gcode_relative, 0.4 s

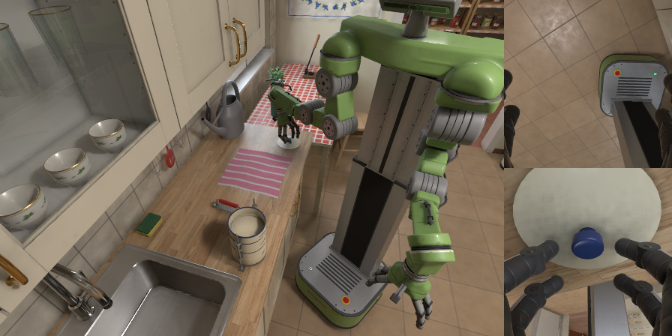R -25 -497 41, -4 43 -90, -100 -9 0, 48, tips 19 -32 146, 18 31 147, -18 32 147, -18 -32 146. L 414 329 136, 0 0 -100, 0 -100 0, 126, tips 18 74 147, 18 -74 147, -18 -74 147, -18 74 147. Base. Camera 910 357 940, -45 -60 -66, -77 64 -5

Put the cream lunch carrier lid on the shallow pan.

T1 G91 G1 X0.3 Y0.1 Z-1.1 A0.0 B0.0 C0.0 S47.8
T2 G91 G1 X0.0 Y-0.7 Z0.2
